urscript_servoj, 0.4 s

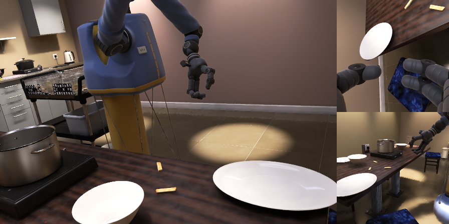R joints 129 27 -146 128 -81 -24 25, 717 -412 980, 47 -60 -65, -74 14 -66, 34, tips 0 -31 159, 15 26 160, -15 26 160. Torso joints 628. Camera 1203 -1427 1251, -53 80 -29, 84 52 -14
servoj([2.2563, 0.4775, -2.5555, 2.2357, -1.4216, -0.4194, 0.4368])
rq_move(198)
set_thumb([0.000, -0.031, 0.159])
set_index([0.015, 0.026, 0.160])
set_middle([-0.015, 0.026, 0.160])
set_torso([0.628])

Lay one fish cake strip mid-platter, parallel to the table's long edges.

servoj([2.2439, 0.6087, -2.5569, 2.2172, -1.4290, -0.4427, 0.6222])
rq_move(204)
set_thumb([0.000, -0.027, 0.158])
set_index([0.015, 0.027, 0.160])
set_middle([-0.015, 0.025, 0.160])
